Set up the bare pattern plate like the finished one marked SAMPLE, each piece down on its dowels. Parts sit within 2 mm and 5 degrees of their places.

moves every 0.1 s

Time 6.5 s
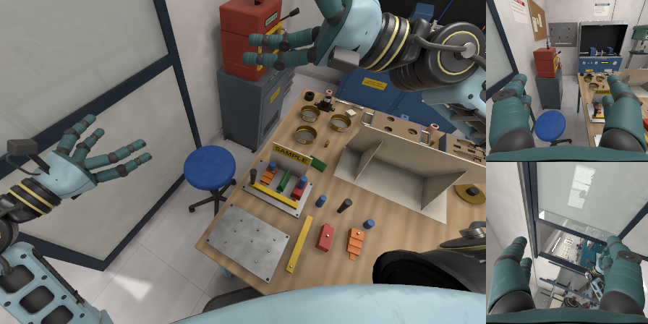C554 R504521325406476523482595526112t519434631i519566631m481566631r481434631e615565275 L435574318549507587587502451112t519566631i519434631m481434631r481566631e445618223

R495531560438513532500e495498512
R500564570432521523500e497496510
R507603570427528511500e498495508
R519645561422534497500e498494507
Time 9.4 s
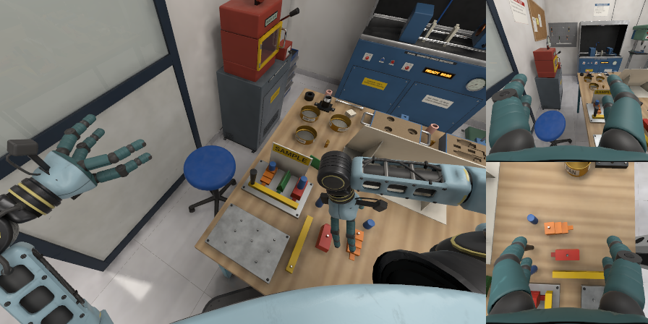C554 R572641297544587476452500412112t519434631i519566631m481566631r481434631e612568278 L435574318549507587587502451112t519566631i519434631m481434631r481566631e445618223

R499511499
R499523499t500505500i500495500m500495500r500505500
R499534498
R499539499t500505500
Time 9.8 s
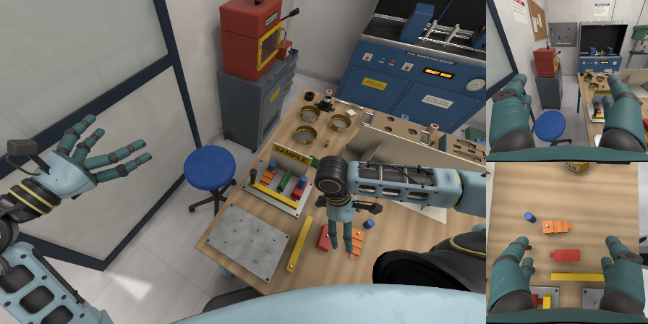C554 R572647297544586476452500412108t519438631i519563631m481563631r481437631e611571278 L435574318549507587587502451112t519566631i519434631m481434631r481566631e445618223

R499542498t500504500i500496500m500496500r500504500
R499542498t500501500i500499500m500499500r500501500
R500537499t500507501i500488502m500488502r500512502
R500530499t500502500i500497500m500497500r500503500
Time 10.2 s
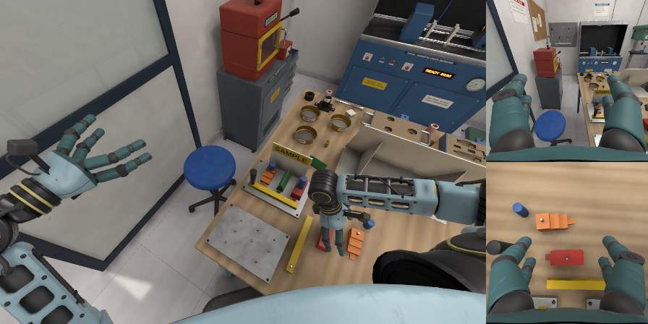C554 R572660297544586475452499412101t519441631i519559632m481559632r481441632e608578279 L435574318549507587587502451112t519566631i519434631m481434631r481566631e445618223

R500519499t500508501i500488502m500488502r500512502
R499511498t500499499i500503499m500503499r500497499
Rm500503499r500497499
R499501499
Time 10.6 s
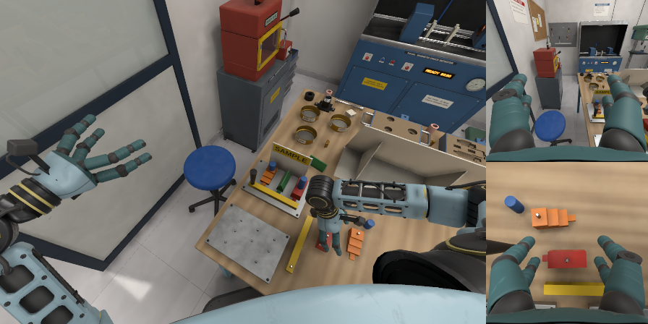C554 R572666297544586476452500412093t519445631i519554632m481554632r481446632e607580279 L435574318549507587587502451112t519566631i519434631m481434631r481566631e445618223

Ri500503499
hold
hold
R499507499t500501500i500499500m500499500r500501500
R499515500500499501500t500504500i500496500m500496500r500504500
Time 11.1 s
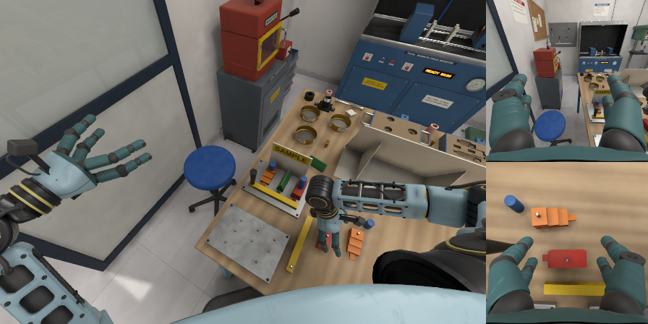C554 R572666297544587476452500412097t519443631i519557631m481557631r481443631e606581279 L435574318549507587587502451112t519566631i519434631m481434631r481566631e445618223

R499521500t500507501i500491501m500491501r500509501e493508504
R499523500t500505500i500496500m500497500r500503500
R499521499t500504500i500496500m500496500r500504500
R499517499t500504500i500496500m500496500r500504500
